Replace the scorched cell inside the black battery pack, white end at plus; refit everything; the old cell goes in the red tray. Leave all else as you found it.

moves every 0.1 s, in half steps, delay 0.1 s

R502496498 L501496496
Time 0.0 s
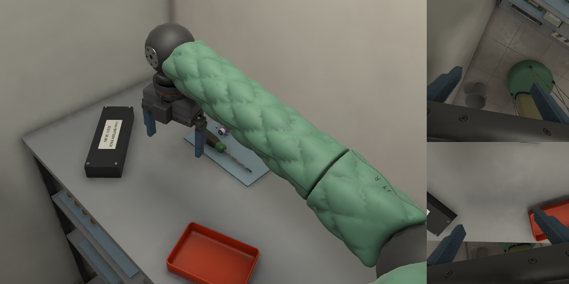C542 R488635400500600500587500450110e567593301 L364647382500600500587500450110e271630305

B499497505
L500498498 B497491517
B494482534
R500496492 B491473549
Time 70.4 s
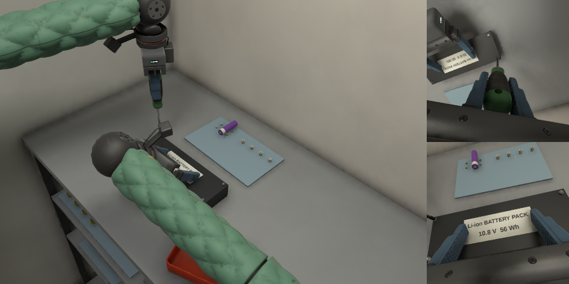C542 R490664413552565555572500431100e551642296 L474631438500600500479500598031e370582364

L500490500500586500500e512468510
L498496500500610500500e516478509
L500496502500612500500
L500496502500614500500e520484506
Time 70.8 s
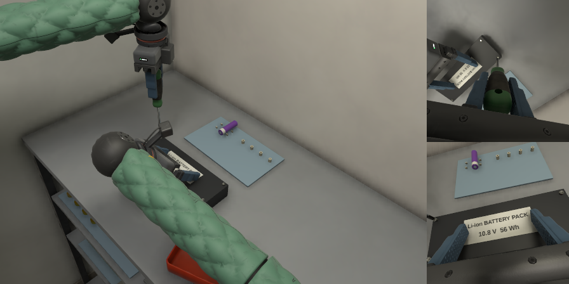C542 R490664413552565555572500431100e551642296 L474630438500600500529500596031e369577366

L502498500500614500500
L502498500500618500500
L504496499500614500500e522484506
L504496499500614500500
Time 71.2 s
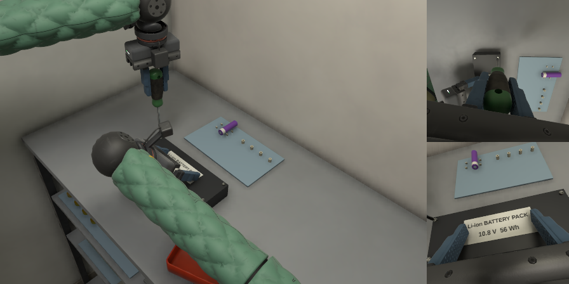C542 R490664413552565555572500431100e551642296 L474630439500600500590500544031e369574367

L504496497500614500500
L504498497500616500500e521490504
L504498497500614500500
L501498496500614500500
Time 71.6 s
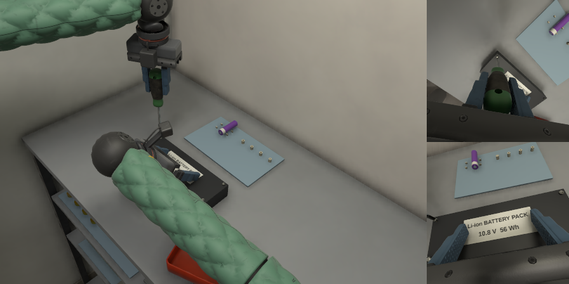C542 R490664413552565555572500431100e551642296 L475630439500600500594500465031e369570367

L501498494500614502500e519494503
L501496496500616500500
L501496496500616500500e517490503
L501498494500614500500
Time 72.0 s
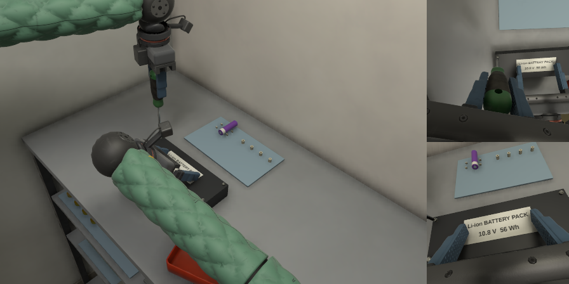C542 R490664413552565555572500431100e551642296 L475630439500600500539500408031e370567368

L499496494502616500500e513488504
L499498492500616500500
L497498494500614500500
L497498494500612500500
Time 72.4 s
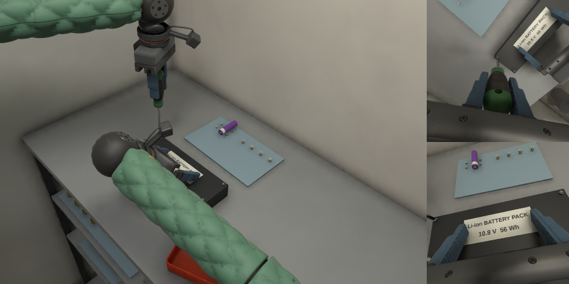C542 R490664413552565555572500431100e551642296 L475630438500600500459500409031e369564368

L497498496500614500500e515496501
L497502496500606500500
L497506496500582500500
L498506498500510500500
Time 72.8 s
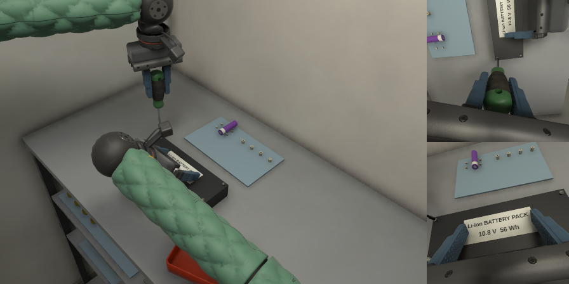C542 R490664413552565555572500431100e551642296 L475630437500600500407500464031e368563369

L500504500500434500500e520512500
L502504500500392500500
L502504500500382500500
L502504500500380500500e520516498
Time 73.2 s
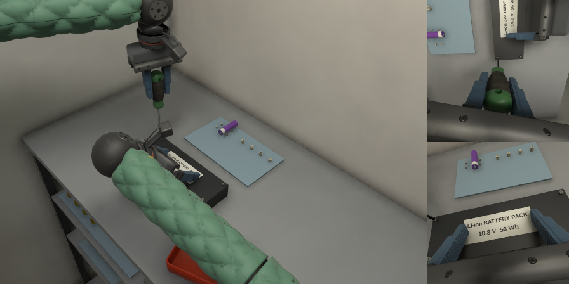C542 R490664413552565555572500431100e551642296 L475631438500600500418500442031e369564369

L500504502500380500500
L500504502500380500500
L498504500500378500500e518522497
L498504500502380500500
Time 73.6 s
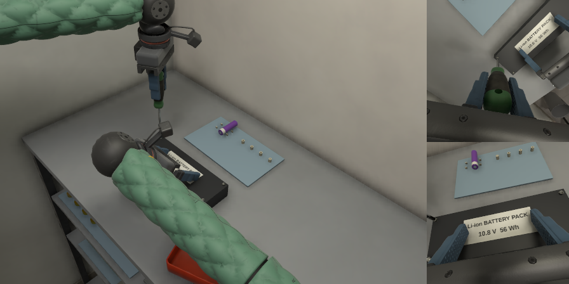C542 R490664413552565555572500431100e551642296 L475631438500600500488500401031e370566368

L496504501500380500500
L496504501500380500500e518522497
L496504501500380500500
L496504499500382500500e516518497
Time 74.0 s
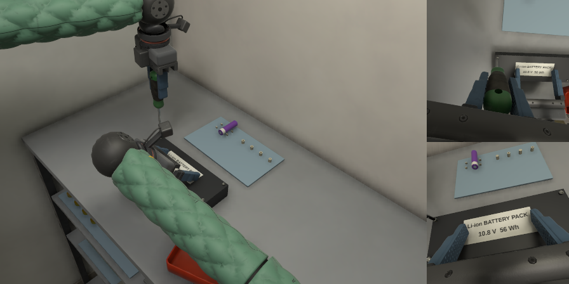C542 R490664413552565555572500431100e551642296 L475631439500600500566500425031e370569368

L496504499500378500500
L495504497500380500500
L495504497500378500500e515524495
L495504497500382500500
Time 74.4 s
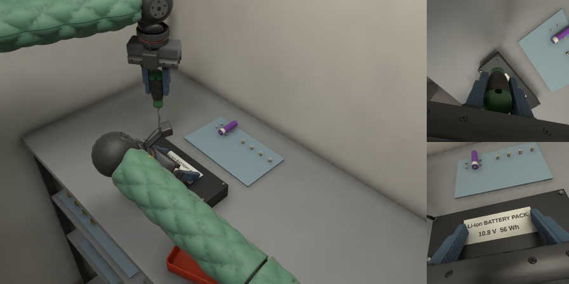C542 R490664413552565555572500431100e551642296 L474631439500600500600500498031e370572367

L495504495500378500500
L497504494500380500500e515524495
L497504494500380500500
L497504494500380500500
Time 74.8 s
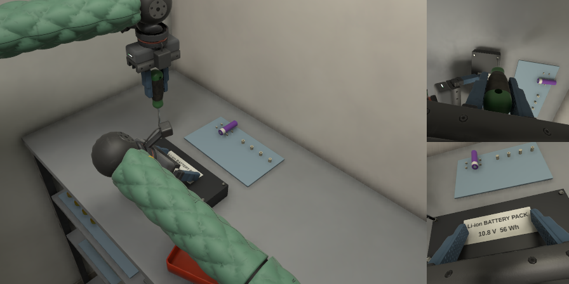C542 R490664413552565555572500431100e551642296 L474631439500600500569500572031e370575366

L499504492500380500500e515528493
L499504492500386500500e517524495
L499504494500422500500e518518497
L499504496500466500500
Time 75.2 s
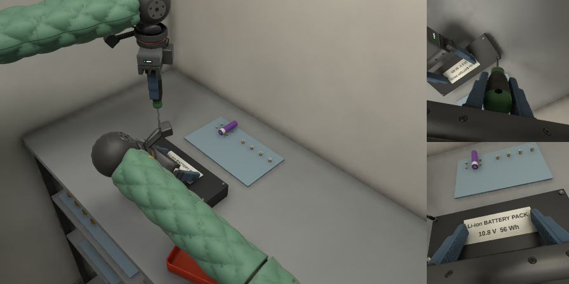C542 R490664413552565555572500431100e551642296 L473631438500600500494500600031e370579365

hold
hold
L499496496
L500488498500506500500e513488504
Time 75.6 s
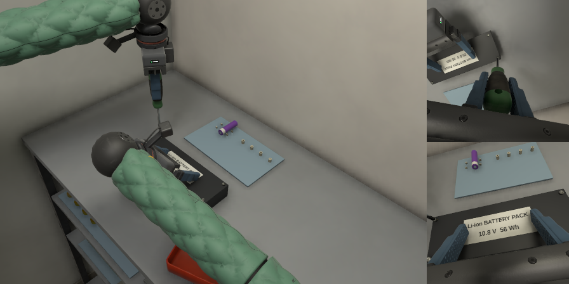C542 R490664413552565555572500431100e551642296 L474631438500600500480500598031e370580365

L500486498500544500500e512474508
L498490500500586500500e510470508
L500494500500610500500e513480506
L500496502498614500500
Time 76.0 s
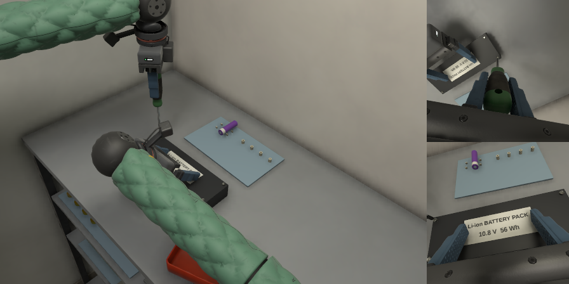C542 R490664413552565555572500431100e551642296 L473629438500600500509500600031e369576366

L502496502500612500500e519486504
L502498502500614500500
L502498500500616500500e517484505
L502498498500616500500
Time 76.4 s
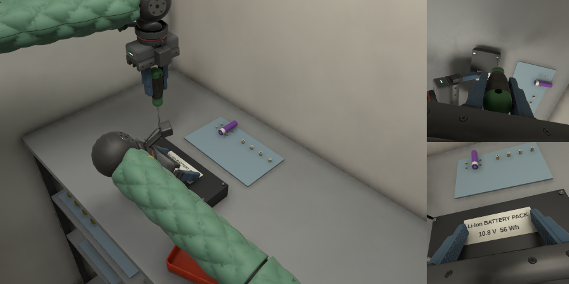C542 R490664413552565555572500431100e551642296 L474629439500600500578500562031e369572367

L502496500500614500500
L504498497500616500500e521490504
L504498497500614500500
L504496497500614500500
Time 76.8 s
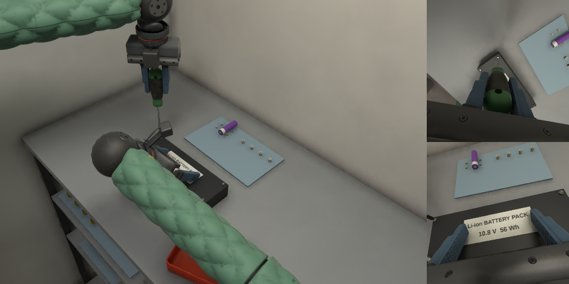C542 R490664413552565555572500431100e551642296 L475630439500600500597500475031e369568368

L503498495500616500500e521492504
L503496495500616500500
L501496496500614500500
L501498494500614500500e519498503
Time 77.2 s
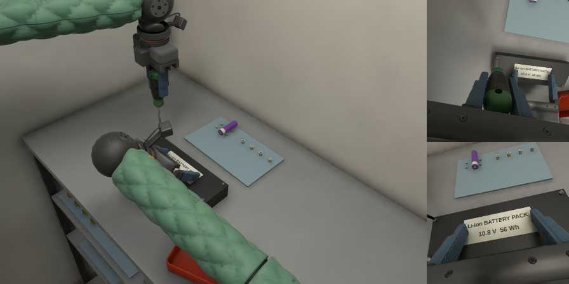C542 R490664413552565555572500431100e551642296 L475630439500600500557500418031e369566368

L499498494500616500500
L499496494500614500500e517492503
L499498494500614502500
L499496494502616500500
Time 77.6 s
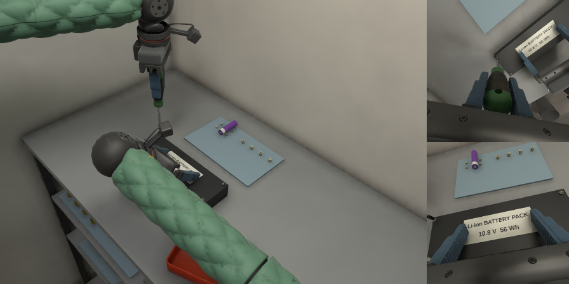C542 R490664413552565555572500431100e551642296 L475630438500600500479500402031e369565368

L497498494500616500500e515500501
L495498495500614500500
L497502496500604500500e512498500
L497508496500582500500
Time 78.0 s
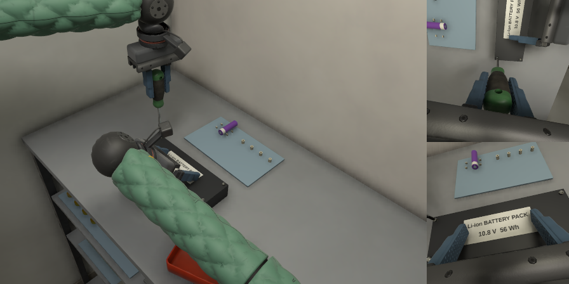C542 R490664413552565555572500431100e551642296 L475630437500600500414500448031e368563369

L498506498500508500500
L500504500500434500500e522516500
L502504500500392500500
L502504500500382500500e520518498
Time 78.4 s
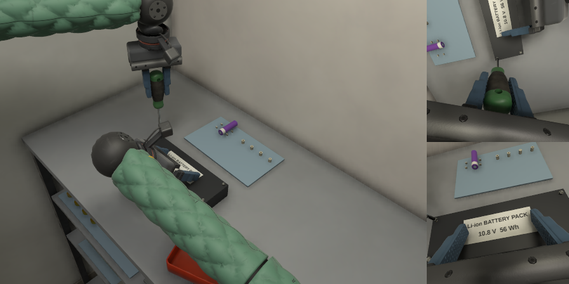C542 R490664413552565555572500431100e551642296 L475631437500600500409500459031e368563369

L502504500500380500500
L500504502500380500500
L500504502500382500500e522520498
L498504502500380500500
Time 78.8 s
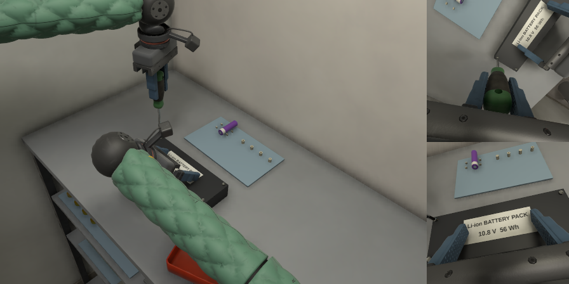C542 R490664413552565555572500431100e551642296 L475631438500600500467500405031e369565368

L498504500502378500500e518516499
L498504500502380500500
L496504501500380500500e516518497
L496504499500380500500
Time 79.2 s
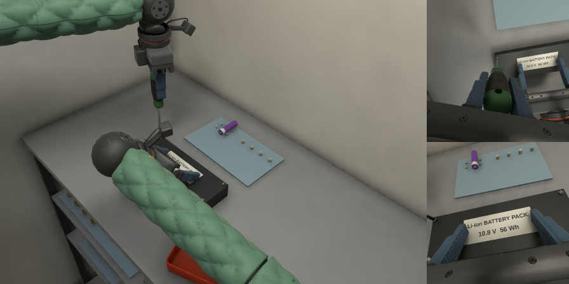C542 R490664413552565555572500431100e551642296 L475631439500600500548500412031e370567368

L496504499500382500500
L496504499500378500500e516520497
L496504499500380500500
L495504497500378500500
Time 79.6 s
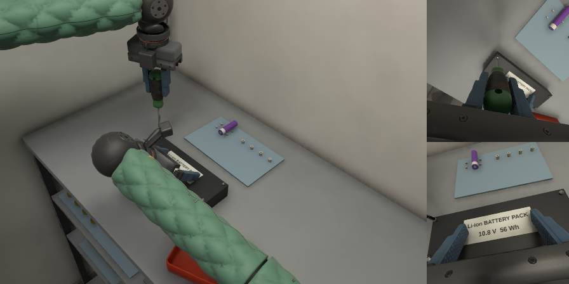C542 R490664413552565555572500431100e551642296 L475631439500600500597500476031e370570368

L495504495500380500500e513524495
L495504495500380500500
L495504495500380500500
L497504494500380500500e515524495
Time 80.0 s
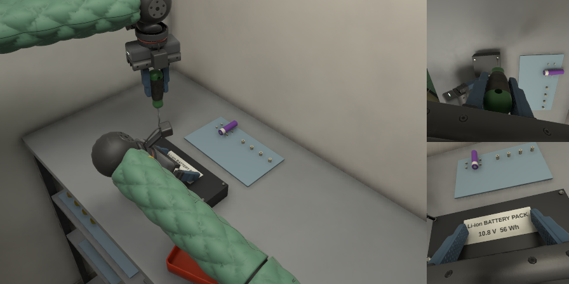C542 R490664413552565555572500431100e551642296 L474631439500600500582500557031e369573367

L499504492500378500500
L499504492500382500500e518522497
L500504492500386500500e521532494
L499504494500422500500e523534494
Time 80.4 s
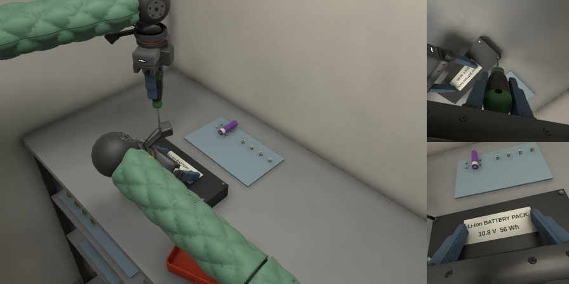C542 R490664413552565555572500431100e551642296 L473631438500600500513500599031e369577366

L499504496500464500500
L500504498
hold
L499502496
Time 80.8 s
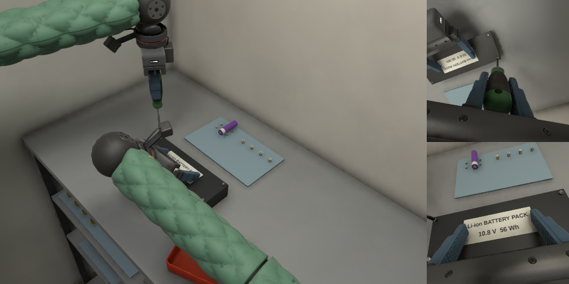C542 R490664413552565555572500431100e551642296 L473631438500600500479500598031e370580365

L499492496
L500480498500504500500
L502478498500540500500
L505486495500584500500
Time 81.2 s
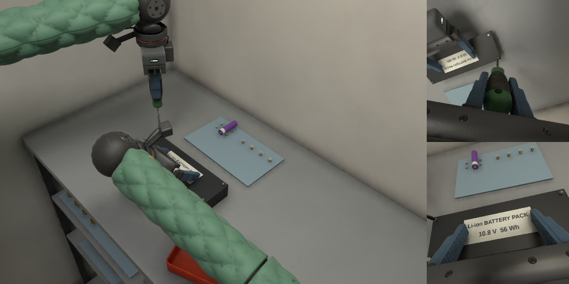C542 R490664413552565555572500431100e551642296 L473629438500600500480500598031e370580365

L510494490500612500500e518480507
L516496487498618500500e522478506
L521496482500622500500e522480506
L526498477500622500500e527488505
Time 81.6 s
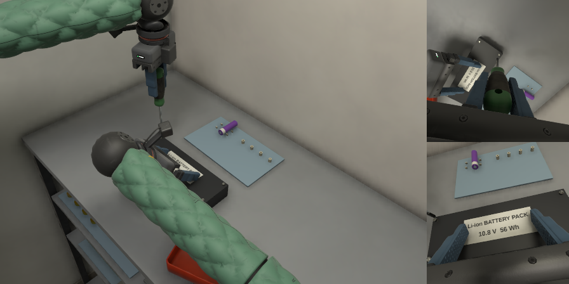C542 R490664413552565555572500431100e551642296 L475628437500600500548500588031e370575366

L531496472500622500500e529488505
L536496467500622500500e534488506
L540498462500626500500e533490504
L541496460500622500500e535492503
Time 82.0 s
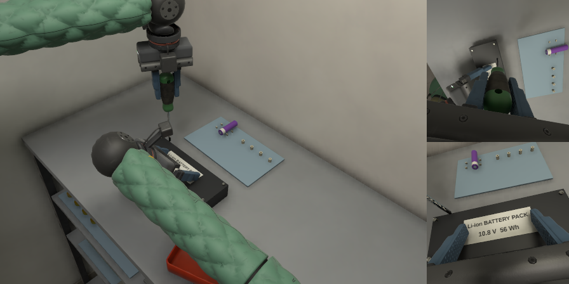C542 R490664413552565555572500431100e551642296 L482628431500600500598500519031e372572367

L545496457500622500500e542492504
L546496455500622500500e539492503
L546498453500624500500e539492503
L546496451500624500500e537492501
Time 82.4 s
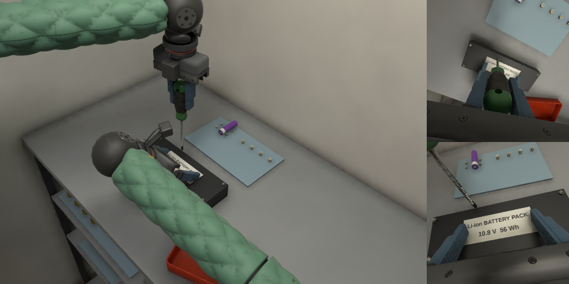C542 R490664413552565555572500431100e551642296 L491628423500600500578500437031e377569368

L545496449500624500500e539494501
L544496451500626500500e539490501
L540498452500624500500
L540496452500624500500
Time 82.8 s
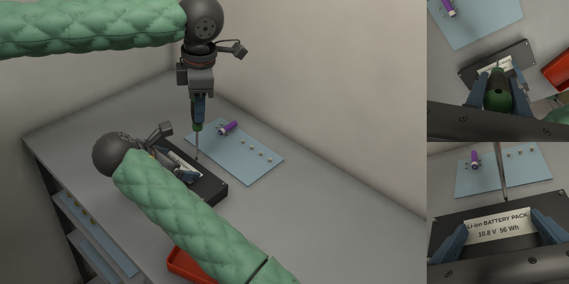C542 R490664413552565555572500431100e551642296 L501628414500600500501500400031e382566369

L536496454500624500500
L531496459500624500500e535492500
L528498464500624500500e533488500
L526496467500624500500e528490499
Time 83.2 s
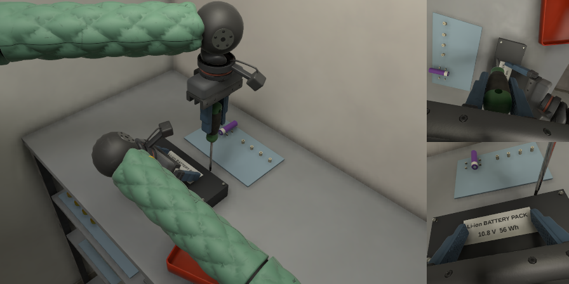C542 R490664413552565555572500431100e551642296 L509628405500600500424500435031e387564369

L519496472500622500500e526496499
L514496477500620500500e520498498
L509496484500618500500e518496499
L504496489500618500500e514494499
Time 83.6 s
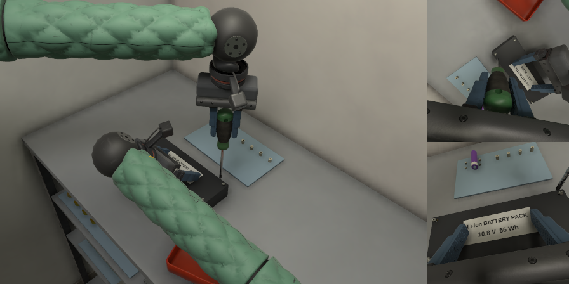C542 R490664413552565555572500431100e551642296 L514628399500600500401500516031e391562369

L501496494500594500500e514496499
L497496496500550500500
hold
hold
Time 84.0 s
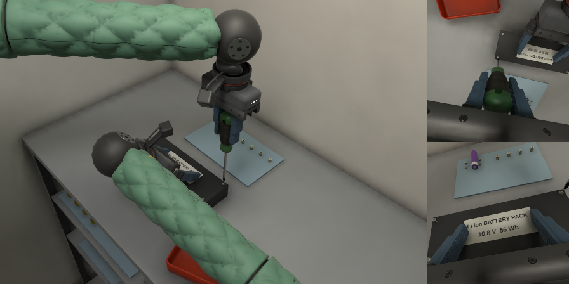C542 R490664413552565555572500431100e551642296 L515628398500600500430500571031e392559369

L498498498
hold
hold
L498496498
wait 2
L498506500
L498516500
L498520498
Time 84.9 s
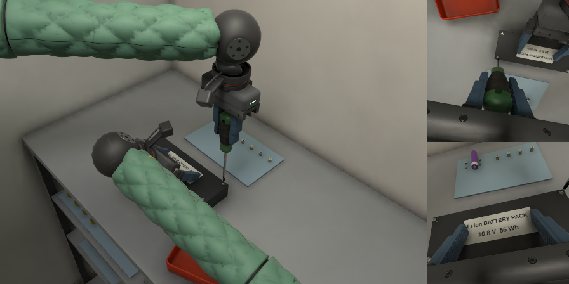C542 R490664413552565555572500431100e551642296 L514629398500600500430500572031e392560369

L498514498500494500500
L500508498500456500500
L500506498500414500500e511520496
L502506498502390500500
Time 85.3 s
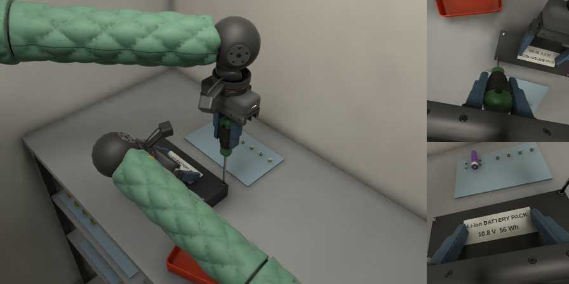C542 R490664413552565555572500431100e551642296 L515631398500600500422500563031e393562369

L502506498502382498500
L502506500502384498500e509522496
L500506502502384498500
L500506502502382498500
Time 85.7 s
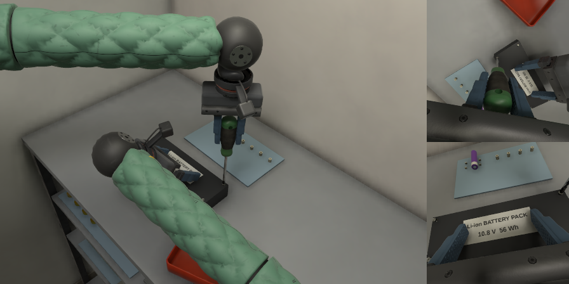C542 R490664413552565555572500431100e551642296 L515631398500600500400500490031e393565368

L500506502502382500500e509526494
L500506502502384500500
L498506502502384500500
L496506503502384498500e505524495
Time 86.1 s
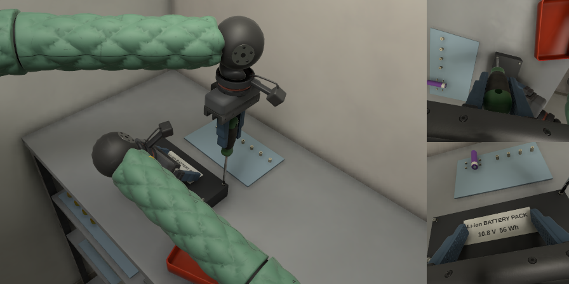C542 R490664413552565555572500431100e551642296 L516631399499600499440499420031e394568368

L496506503502382498500
L496506503502384500500
L496506503502384500500
L494506503500382500500e507528493
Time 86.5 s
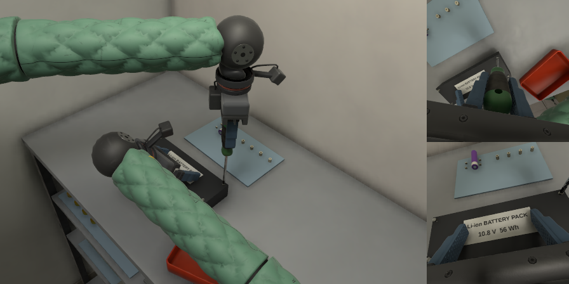C542 R490664413552565555572500431100e551642296 L516631399500600500516500401031e394571367

L494506503500382500500
L494506501502382500500
L494506499502384500500e504530491
L492506500502384500500
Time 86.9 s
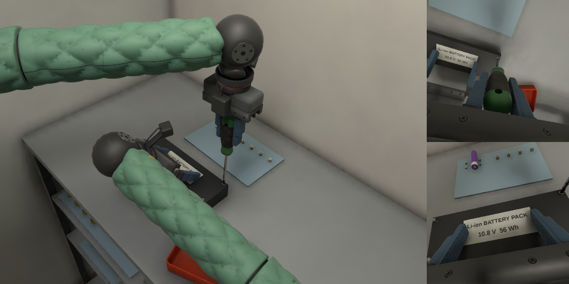C542 R490664413552565555572500431100e551642296 L516631400500600500583500444031e394576366

L494506499500384500500
L493506497500382500500e506534489
L493506497500386500500
L493506497502390500500
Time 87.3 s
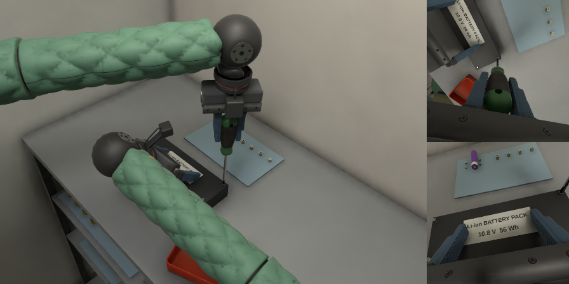C542 R490664413552565555572500431100e551642296 L515631400500600500595501533031e394583364

L495506497502424500500
hold
hold
hold
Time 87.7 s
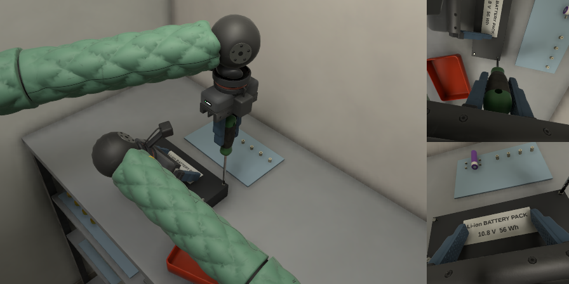C542 R490664413552565555572500431100e551642296 L515631400500600500572500569031e394586363

L498496498
L497488496500506500500
L498488498500544500500e505478507
L500490498500586500500e504470509
L500494498500608500500e508470509
